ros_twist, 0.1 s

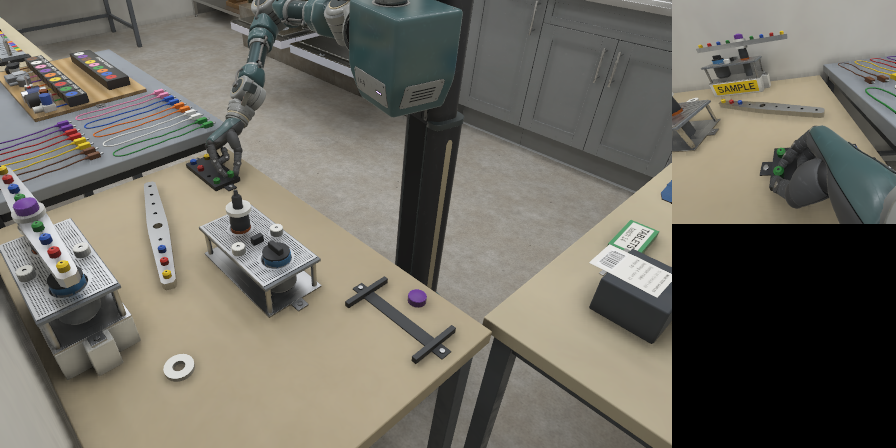R 418 -122 824, 4 70 -71, 100 -3 3, 3, tips 17 35 124, 16 61 125, 7 45 63, -10 42 56, -22 42 51. Base. Camera 666 937 1458, -36 -71 -60, -89 46 -1

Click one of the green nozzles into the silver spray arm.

twist: {linear: {x: -0.004, y: 0.000, z: 0.003}, angular: {x: 0.00, y: 0.00, z: 0.00}}
gripper: {position: 0.006}
thumb: {thumb_x: 0.002, thumb_y: -0.013, thumb_z: 0.000}
index: {index_x: 0.001, index_y: 0.012, index_z: 0.001}
middle: {middle_x: 0.000, middle_y: 0.000, middle_z: 0.000}
ring: {ring_x: 0.000, ring_y: 0.000, ring_z: 0.000}
little: {little_x: 0.000, little_y: 0.000, little_z: 0.000}
cmd_vel: {linear: {x: 0.000, y: 0.000}, angular: {z: 0.00}}
